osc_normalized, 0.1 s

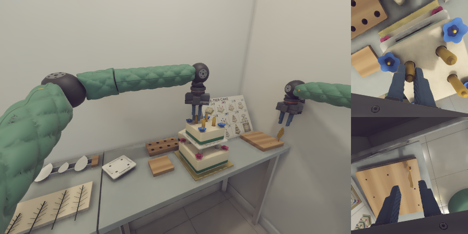R 934 -599 154, 0 0 -100, -91 -42 0, 30. L 764 -53 238, 0 0 -100, -19 -98 0, 15. Base. Head 4 20. Camera 156 3 467, 93 7 -35, 8 -100 0

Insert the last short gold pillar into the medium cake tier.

[0.000, 0.000, 0.000, 0.000, 0.000, 0.000, 0.45, 0.000, 0.000, 0.000, 0.000, 0.000, 0.000, 0.39, 0.000, 0.000, 0.000, 0.000, 0.000]
